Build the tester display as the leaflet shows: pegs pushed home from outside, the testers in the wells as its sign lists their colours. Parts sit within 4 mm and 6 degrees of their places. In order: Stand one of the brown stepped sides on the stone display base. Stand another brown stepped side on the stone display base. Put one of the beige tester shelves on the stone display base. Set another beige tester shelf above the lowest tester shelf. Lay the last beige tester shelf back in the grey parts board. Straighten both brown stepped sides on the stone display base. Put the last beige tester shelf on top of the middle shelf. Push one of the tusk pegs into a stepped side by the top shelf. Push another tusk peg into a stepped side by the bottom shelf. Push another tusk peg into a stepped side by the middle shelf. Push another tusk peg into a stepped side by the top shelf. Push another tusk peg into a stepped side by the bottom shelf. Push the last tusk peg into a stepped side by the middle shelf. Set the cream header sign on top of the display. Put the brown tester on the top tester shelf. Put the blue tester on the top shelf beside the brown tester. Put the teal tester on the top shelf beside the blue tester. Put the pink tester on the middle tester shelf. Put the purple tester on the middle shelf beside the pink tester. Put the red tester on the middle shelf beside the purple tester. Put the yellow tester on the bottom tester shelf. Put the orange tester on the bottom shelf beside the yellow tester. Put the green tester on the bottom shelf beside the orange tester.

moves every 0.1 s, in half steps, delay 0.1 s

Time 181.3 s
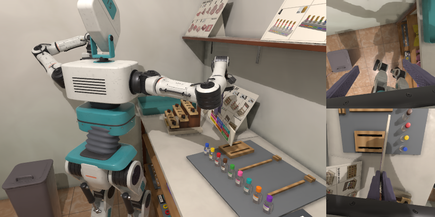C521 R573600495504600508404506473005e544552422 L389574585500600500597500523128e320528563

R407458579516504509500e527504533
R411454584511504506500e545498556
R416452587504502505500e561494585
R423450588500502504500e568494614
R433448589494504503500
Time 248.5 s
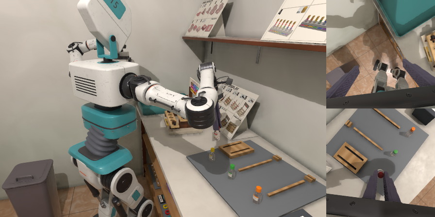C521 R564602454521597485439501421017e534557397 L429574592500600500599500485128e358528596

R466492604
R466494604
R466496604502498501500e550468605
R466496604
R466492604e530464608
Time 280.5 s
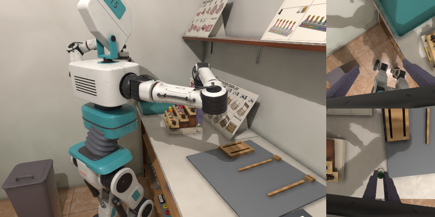C521 R547607487501600500513500401016e548553413 L430574592500600500599500485128e358528596

R455466596e541478609
R456466597
R457466595500498500500
R457466595
R455468596
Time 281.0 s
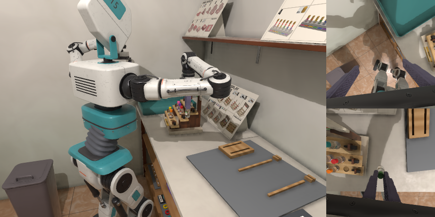C521 R535597513501600499514499401016e558548445 L430574592500600500599500485128e358528596

R455476596
R457498595e486486597
R460526590e483500586
R466560575e485516565
R475586559e489532546
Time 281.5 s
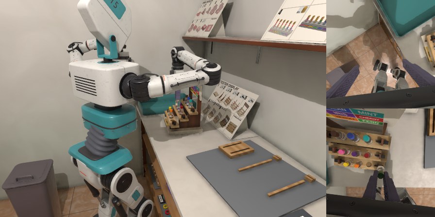C521 R523595539501600499514499401016e555544475 L429574592500600500599500485128e358528596

R481598544
R486594534502498501500
R492574519
R499548506
R500522500
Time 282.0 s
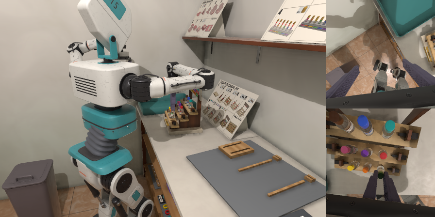C521 R518618551500600499515499401016e552554485 L430574592500600500599500485128e358528596

hold
hold
hold
R500502500
R500508500
R500510500
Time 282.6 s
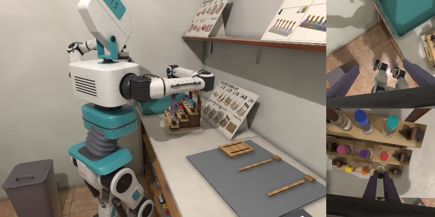C521 R518621551500600500515500401016e552555485 L430574592500600500599500485128e358528596

R500510500
R500512500
R500512500
R500512500
R500512500
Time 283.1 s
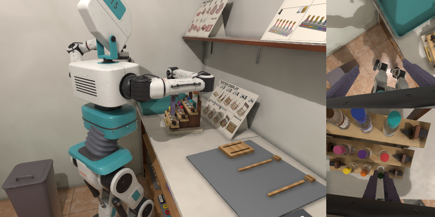C521 R518624551500600499515499401016e552557485 L429574592500600500599500485128e358528596

R500514500
R500500500
hold
hold
hold
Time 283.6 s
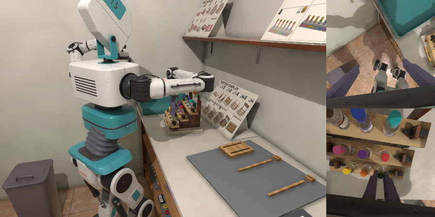C521 R518624551500600500515499401016e552557485 L429574592500600500599500486128e358528596

hold
hold
R500500500500500500515
R500500500502500501513
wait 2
R500494500
R500476500
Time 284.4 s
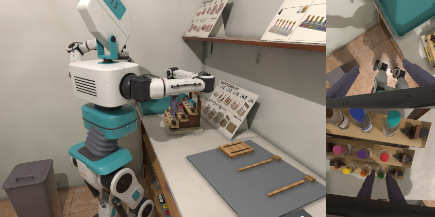C521 R518624551500600500515500401031e553557484 L430574592500600500599500485128e358528596

R494456499
R480440496
R464432494
R452430492
R445430493498500499540
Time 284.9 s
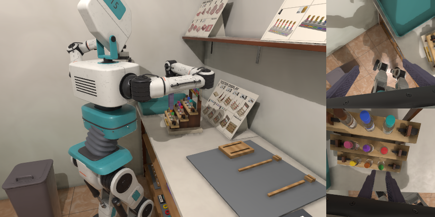C521 R513611550500600501515501401029e552551486 L430574592500600500599500485128e358528596

R445430493498500499540
R449436493499500502540
R458448493499500502540
R471464495500500500540
R488484498500500500540
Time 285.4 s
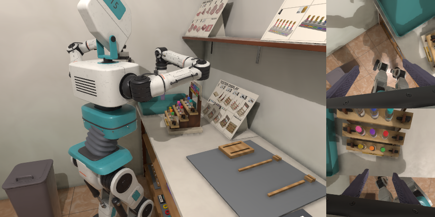C521 R500594548500600500515500401077e547542492 L429574592500600500599500485128e358528596

R496496500499500502530
R500500500
hold
hold
hold
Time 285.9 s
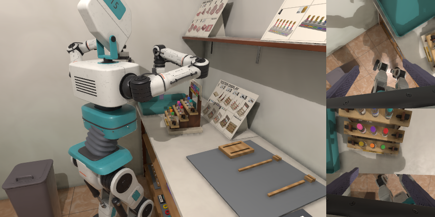C521 R498591548500600500515500401128e547541493 L430574592500600500599500485128e358528596

hold
hold
hold
hold
hold
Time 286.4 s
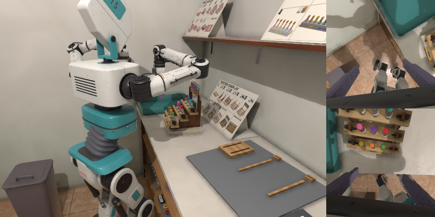C521 R498591548500600500515500401128e547541493 L429574592500600500599500485128e358528596

hold
hold
hold
hold
hold
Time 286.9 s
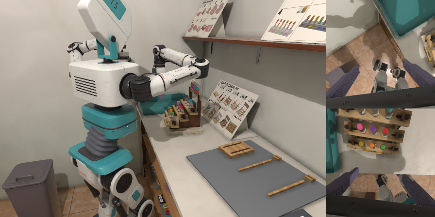C521 R498592548500600500515500401128e547541493 L429574592500600500599500485128e358528596

done
